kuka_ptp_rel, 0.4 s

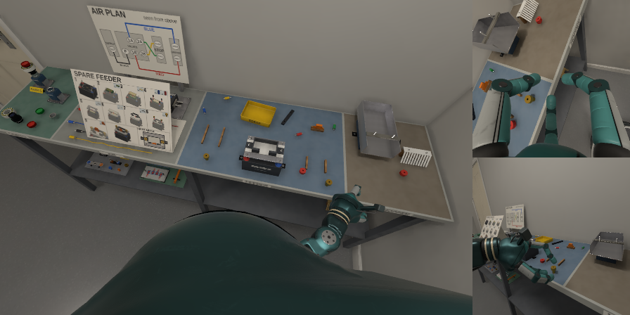R joints 71 -2 91 86 -22 73, 289 -454 963, 31 -71 -63, -64 34 -69, 42, tips 0 -29 153, 25 15 152, -25 15 152. Torso joints 809. Base. Camera 97 -11 1688, 51 -8 -86, -16 -99 0

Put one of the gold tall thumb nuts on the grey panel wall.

PTP_REL {A1 -6.53, A2 6.10, A3 0.60, A4 -45.17, A5 -8.06, A6 50.44}
GRIP(41.9)
